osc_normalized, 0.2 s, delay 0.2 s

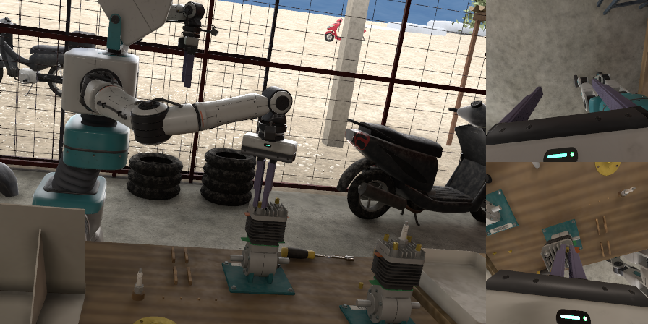R 476 -483 225, 0 1 -100, -90 44 0, 9. L 324 299 416, 0 0 -100, 0 -100 0, 128. Base. Camera 152 -1718 638, 20 95 -24, 98 -17 14

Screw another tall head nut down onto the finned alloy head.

[0.000, 0.000, 0.000, -0.003, 0.003, -0.649, 0.99, 0.000, 0.000, 0.000, 0.000, 0.000, 0.000, -1.00, 0.000, 0.000, 0.000]
